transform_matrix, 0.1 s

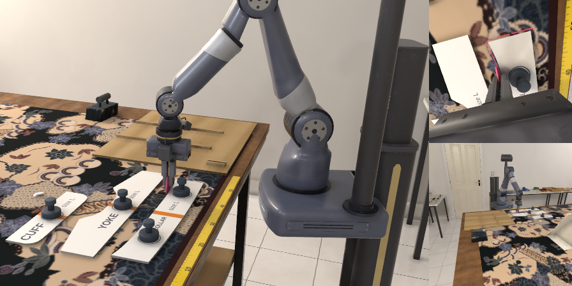R 431 24 35, 0 -1 -100, -97 24 0, 6. Base. Camera 381 1291 614, -5 -94 -35, -100 4 4
matrix: -0.236 -0.972 -0.001 0.431 -0.972 0.236 -0.007 0.024 0.007 0.000 -1.000 0.035; gripper: 0.006
base: 0.000 0.000 0.000

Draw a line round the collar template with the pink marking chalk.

matrix: -0.253 -0.968 0.005 0.435 -0.968 0.253 -0.001 0.038 -0.001 -0.005 -1.000 0.032; gripper: 0.005
